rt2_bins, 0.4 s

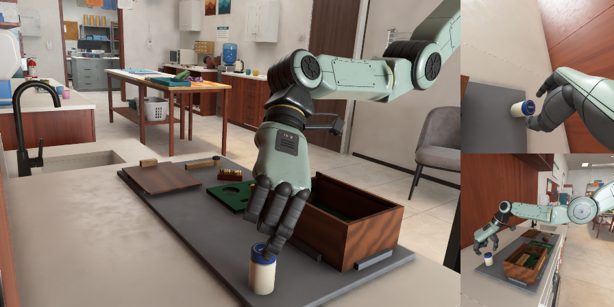R 744 400 103, 26 -4 -97, 16 99 0, 35, tips 20 18 149, 20 93 150, 8 53 90, -14 48 80. Base. Camera 886 868 371, -16 -95 -28, -99 16 4

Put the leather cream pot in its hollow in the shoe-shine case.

0 128 128 111 130 128 128 176 128 128 128 128 128 128 128 128 128 128 128 128 128 128 128
